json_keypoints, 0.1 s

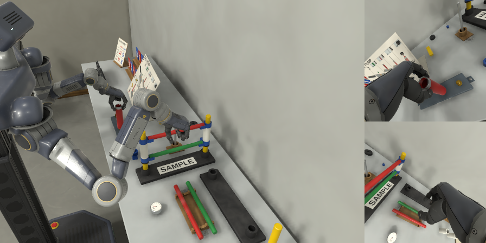R 541 -271 344, 0 0 -100, 100 -1 0, 17, tips 15 24 124, 15 70 125, 6 44 74, -10 40 66, -22 39 59. L 416 294 166, -1 0 -100, -100 -7 1, 29, tips 16 -24 124, 24 -68 125, 6 -68 125, -10 -43 56, -22 -42 51. Base. Camera 238 -1019 1012, 32 74 -59, 93 -38 2
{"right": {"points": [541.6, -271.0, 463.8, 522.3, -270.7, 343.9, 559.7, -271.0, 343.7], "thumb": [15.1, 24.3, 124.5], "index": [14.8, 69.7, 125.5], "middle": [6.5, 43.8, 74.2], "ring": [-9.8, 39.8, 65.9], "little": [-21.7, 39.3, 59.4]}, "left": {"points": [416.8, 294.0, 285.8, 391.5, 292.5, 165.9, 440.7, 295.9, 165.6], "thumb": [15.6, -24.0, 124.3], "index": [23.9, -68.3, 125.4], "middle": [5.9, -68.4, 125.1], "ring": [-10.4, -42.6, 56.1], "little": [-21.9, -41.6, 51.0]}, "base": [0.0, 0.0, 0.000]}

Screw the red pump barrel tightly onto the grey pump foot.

{"right": {"points": [541.3, -270.9, 463.8, 522.4, -270.6, 343.9, 559.3, -270.9, 343.8], "thumb": [14.5, 23.7, 124.6], "index": [14.6, 69.4, 125.5], "middle": [6.4, 44.0, 74.3], "ring": [-9.9, 39.8, 65.9], "little": [-21.5, 39.0, 58.5]}, "left": {"points": [417.2, 294.6, 283.2, 399.1, 293.4, 163.4, 433.3, 295.7, 163.1], "thumb": [18.2, -52.6, 115.2], "index": [21.8, -53.6, 121.3], "middle": [5.7, -54.8, 120.1], "ring": [-10.6, -42.8, 55.8], "little": [-21.5, -41.6, 50.9]}}
